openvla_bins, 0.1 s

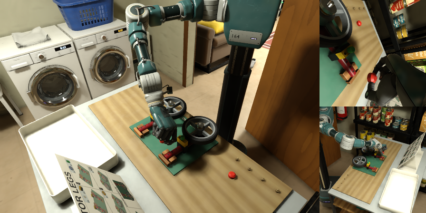R 7 133 761, -24 91 34, 73 40 -55, 11, tips 18 28 107, 18 63 108, 6 45 63, -10 42 56, -22 42 51. Base. Camera 703, -5 -77 -64

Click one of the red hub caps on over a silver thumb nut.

138 121 131 128 133 132 0 128 130 127 128 127 127 128 128 128 128 128 128 128 128 128 128 128 128
